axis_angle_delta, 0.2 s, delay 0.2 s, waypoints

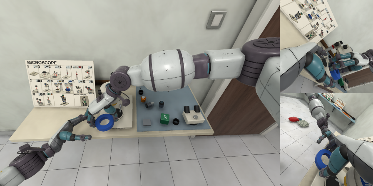R 578 152 854, -1 -1 -100, -15 99 -1, 82, tips 21 6 154, 34 109 155, 9 109 154. L 563 228 833, 17 -99 0, -98 -17 12, 106, tips 21 5 153, 34 -122 155, 9 -121 155. Base. Head -3 43. Camera 232 -4 1351, 73 -4 -68, -5 -100 0

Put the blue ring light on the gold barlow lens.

right position: 0.0 -0.1 0.1; rotation: 0.14 0.13 -0.98 0.3; gripper: 6.8; thumb: 0.0 1.5 0.0; index: -0.1 -0.7 0.0; middle: 0.0 -0.8 -0.1
left position: 0.8 -4.6 0.0; rotation: 0.01 0.25 0.97 0.6; gripper: 10.6; thumb: 0.0 0.0 0.0; index: 0.0 0.0 -0.1; middle: 0.0 0.1 0.0
base: 0.0 0.0 -0.1
